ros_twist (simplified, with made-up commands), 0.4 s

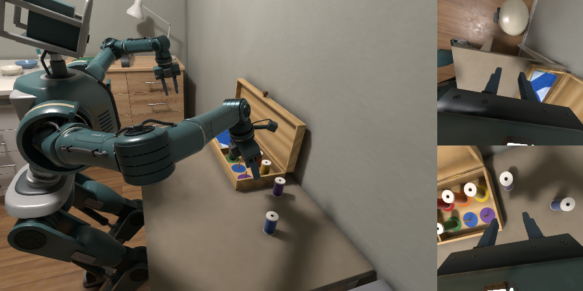R 538 -279 910, 34 -2 -94, -4 -100 0, 52. L 386 301 968, 17 0 -98, 98 0 17, 36. Base. Camera 230 -833 1354, 29 81 -51, 95 -30 5

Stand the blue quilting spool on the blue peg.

right_twist: {linear: {x: -0.007, y: -0.166, z: -0.012}, angular: {x: -0.01, y: 0.00, z: -0.05}}
right_gripper: {position: 0.052}
left_twist: {linear: {x: 0.000, y: 0.000, z: 0.000}, angular: {x: 0.00, y: 0.00, z: 0.00}}
left_gripper: {position: 0.036}
cmd_vel: {linear: {x: 0.000, y: 0.000}, angular: {z: 0.000}}
